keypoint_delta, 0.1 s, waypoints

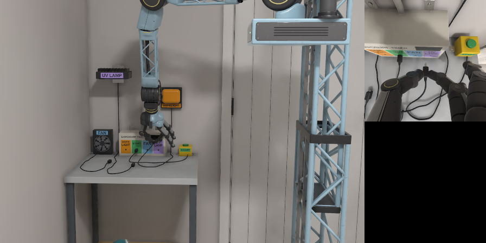R -141 431 2181, 1 87 48, 100 2 -6, 8, tips 0 -16 175, 30 98 175, 0 15 178, -30 99 175. Base. Camera 534, 0 15 99, 100 0 0

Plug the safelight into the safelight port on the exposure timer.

R481499512502499499487498503t500530484i500496502m500454471r500499501 B500500500
